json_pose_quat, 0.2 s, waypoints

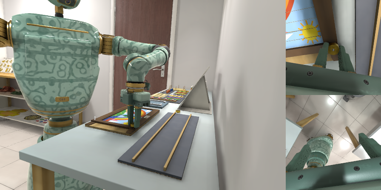R 529 -355 324, 0 0 -100, 0 -100 0, 110. L 498 216 33, 0 0 -100, 96 29 0, 23. Base. Camera 1039 -56 240, -86 48 -16, 48 87 5
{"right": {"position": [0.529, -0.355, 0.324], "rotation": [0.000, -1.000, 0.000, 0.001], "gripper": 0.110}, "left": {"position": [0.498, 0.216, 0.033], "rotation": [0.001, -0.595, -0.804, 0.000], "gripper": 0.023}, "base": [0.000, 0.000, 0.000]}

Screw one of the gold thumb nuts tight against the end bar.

{"right": {"position": [0.529, -0.355, 0.325], "rotation": [0.000, -1.000, 0.000, 0.000]}, "left": {"rotation": [0.001, -0.897, -0.442, 0.000], "gripper": 0.013}}
